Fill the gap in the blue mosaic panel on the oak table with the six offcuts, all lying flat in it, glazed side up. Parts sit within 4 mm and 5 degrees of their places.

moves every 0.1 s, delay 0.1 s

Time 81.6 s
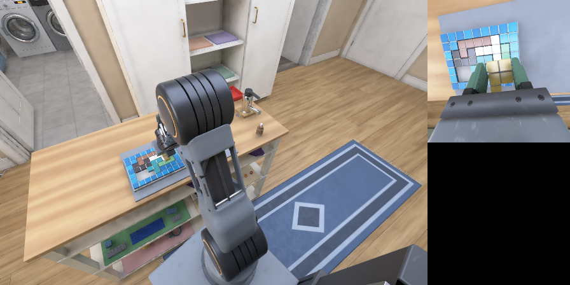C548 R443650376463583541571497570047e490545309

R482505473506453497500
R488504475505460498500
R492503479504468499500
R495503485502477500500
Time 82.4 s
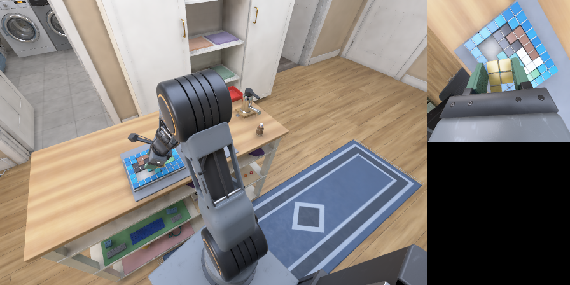C548 R435651362444582510497486599047e490546311

hold
R497503499499496501500
R493504498497493501500
R490506497496490502500
R488507496495487502500
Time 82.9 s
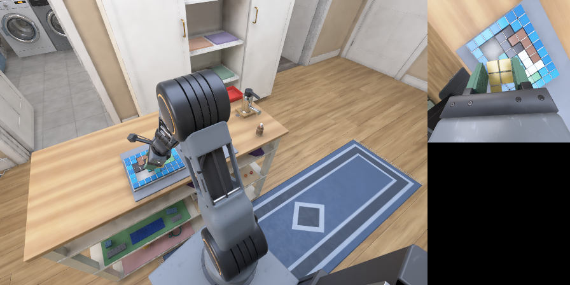C548 R433652362443582504490489599047e489548314

R487507495495486502500
R486507495495485502500
R486508495494485503500
R486510495494485503500
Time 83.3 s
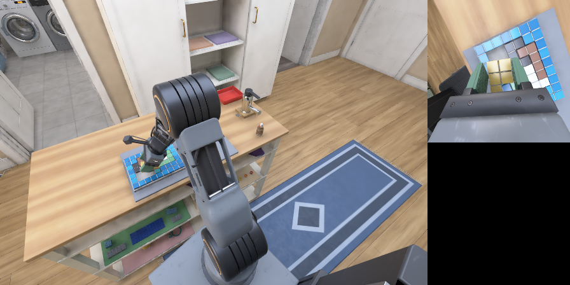C548 R427655360441579485469495595047e484553320

R488513496495487502500
R490515496496489502500
R494515498497493502500
R497514499499496501500
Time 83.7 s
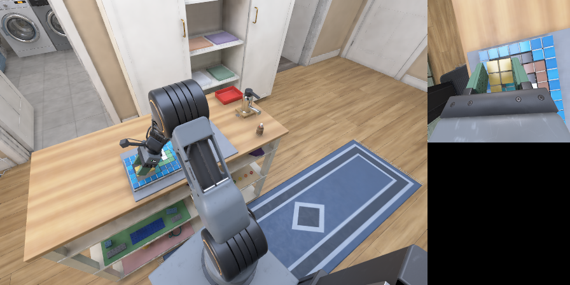C548 R422660358443576468452501588047e480560327

R499509500
R499503500
R500501500500500500500
hold
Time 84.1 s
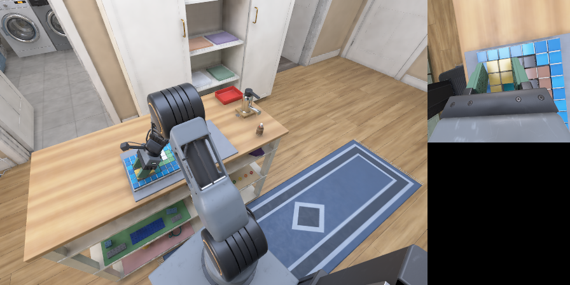C548 R422663358443575467450501587047e479562328

hold
R500503500
R499505500500500499500
R499506501
R500506500
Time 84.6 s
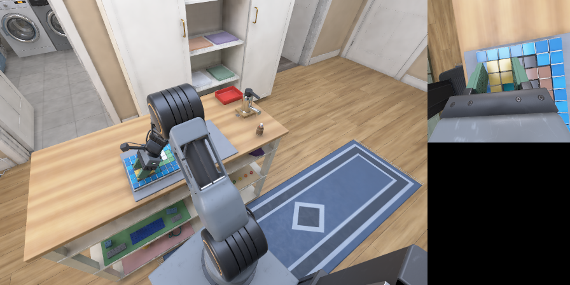C548 R421665358444576466450501587047e478563328

R500506500
R500506500
hold
hold
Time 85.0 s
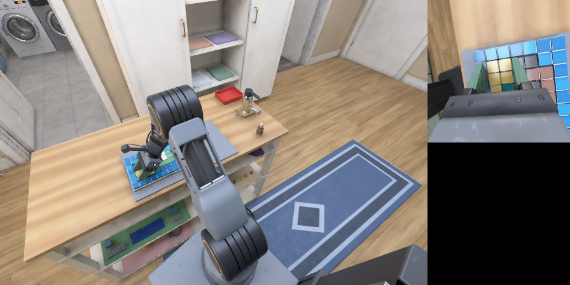C548 R421666358444576467450501587047e478564329

hold
R500501500500500500510
R500501500500500500508
hold
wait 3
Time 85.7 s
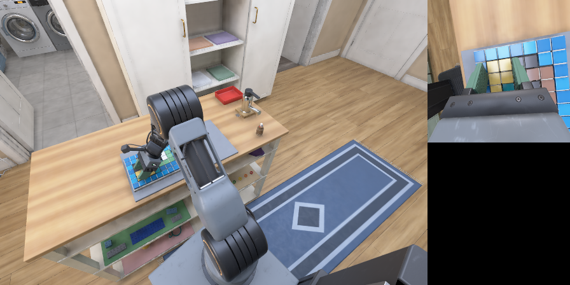C548 R421666358444576467450501587055e478564329

hold
hold
R500494500
R501486500500500500539
R502478500
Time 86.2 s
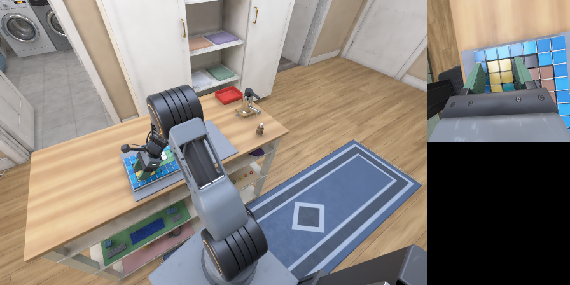C548 R421664358444576467450501587055e479562328

R503473501
R506465502
R511460503
R521460505
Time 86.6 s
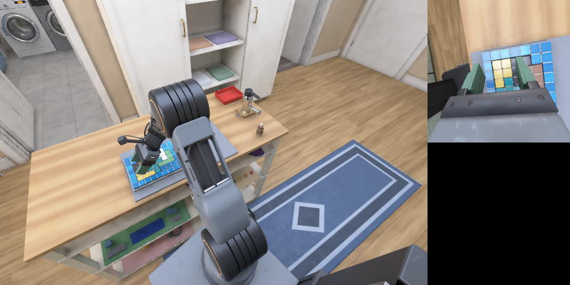C548 R424650358444576467450501587069e484554321

R530466508
R538475511
R542484513
R539491512
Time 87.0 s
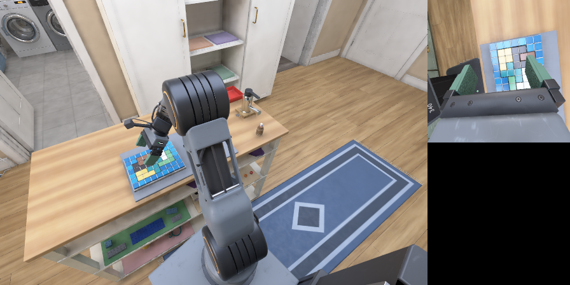C548 R438636362444576467450501587094e494548317

R531495509
R517498505
R506500501
R500502500
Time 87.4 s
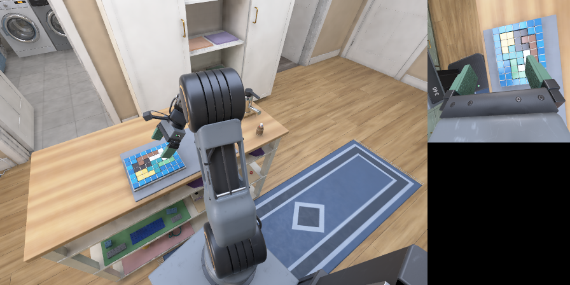C548 R448634365444576467450501587094e497547316

hold
hold
R500501500
hold
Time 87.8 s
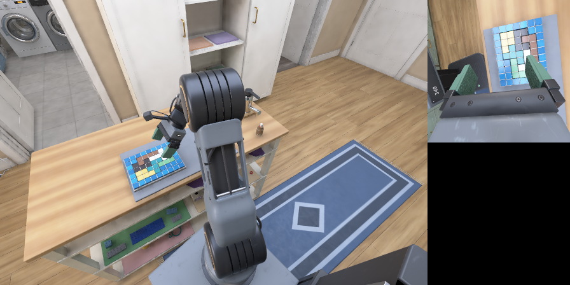C548 R448634365444576466450501587094e497548317

hold
hold
hold
hold
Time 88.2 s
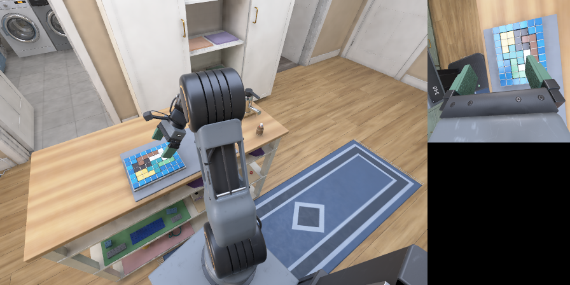C548 R448634365444576466450501587094e497547317

hold
hold
hold
hold
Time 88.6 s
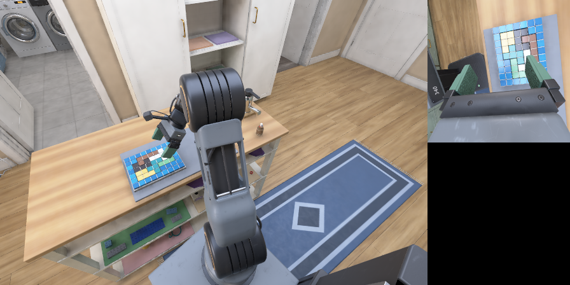C548 R448634365444576466450501587094e497547317

done
